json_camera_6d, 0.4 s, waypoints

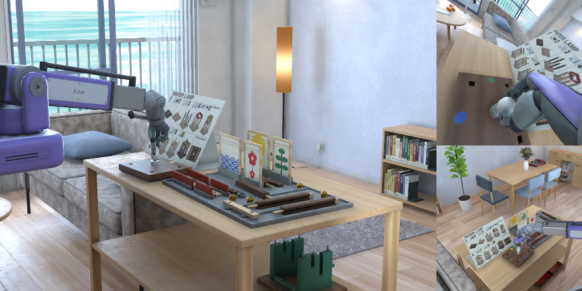R -242 16 2462, -1 98 20, 2 -20 98, 27, tips 15 25 122, 24 67 123, 6 68 123, -8 28 68, -17 30 59. Base. Camera 1399, -1 -98 -21
{"arm": {"position": [-0.242, 0.016, 2.462], "rotation": [-1.000, -0.010, 0.023, 0.024, -0.196, 0.980], "gripper": 0.027, "thumb": [0.015, 0.025, 0.122], "index": [0.024, 0.067, 0.123], "middle": [0.006, 0.068, 0.123], "ring": [-0.008, 0.028, 0.068], "little": [-0.017, 0.030, 0.059]}, "base": [0.000, 0.000, 0.000]}

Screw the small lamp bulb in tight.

{"arm": {"position": [-0.243, 0.016, 2.461], "rotation": [-0.651, -0.157, 0.743, 0.759, -0.130, 0.638], "gripper": 0.013, "thumb": [0.018, 0.047, 0.115], "index": [0.021, 0.050, 0.119], "middle": [0.006, 0.058, 0.118], "ring": [-0.008, 0.029, 0.064], "little": [-0.017, 0.031, 0.057]}, "base": [0.000, 0.000, 0.000]}
